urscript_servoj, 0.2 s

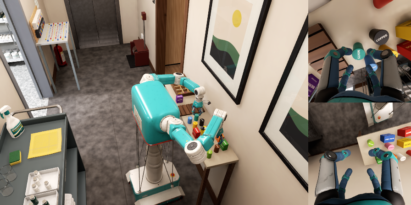R joints 82 116 -59 133 120 -95 15, 263 -411 1130, 0 -1 -100, 91 41 0, 59, tips 0 -36 123, 36 0 123, 0 36 123, -36 0 123. L joints 73 26 -62 100 -101 97 11, 398 27 947, -3 -6 -100, 28 -96 5, 50, tips 0 32 123, 32 0 123, 0 -32 123, -31 0 123. Torso joints 461. Base. Camera -431 -1201 2276, 26 72 -65, 94 -34 -1
servoj([1.4399, 2.0305, -1.0289, 2.3171, 2.0967, -1.6550, 0.2592]) # right
rq_move(135) # right
set_thumb([0.000, -0.036, 0.123]) # right
set_index([0.036, 0.000, 0.123]) # right
set_middle([0.000, 0.036, 0.123]) # right
set_ring([-0.036, 0.000, 0.123]) # right
servoj([1.2712, 0.4460, -1.0744, 1.7409, -1.7707, 1.6886, 0.1888]) # left
rq_move(154) # left
set_thumb([0.000, 0.032, 0.123]) # left
set_index([0.032, 0.000, 0.123]) # left
set_middle([0.000, -0.032, 0.123]) # left
set_ring([-0.031, 0.000, 0.123]) # left
set_torso([0.461])
set_base([0.000, 0.000, 0.0000])

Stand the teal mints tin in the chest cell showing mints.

rq_move(134) # right
set_thumb([0.000, -0.036, 0.122]) # right
set_index([0.037, 0.000, 0.123]) # right
set_middle([0.000, 0.037, 0.123]) # right
set_ring([-0.037, 0.000, 0.123]) # right
servoj([1.2438, 0.4395, -1.1012, 1.7263, -1.8028, 1.6596, 0.1811]) # left
rq_move(171) # left
set_thumb([0.000, 0.027, 0.123]) # left
set_index([0.027, 0.000, 0.123]) # left
set_middle([0.000, -0.026, 0.123]) # left
set_ring([-0.027, 0.000, 0.123]) # left
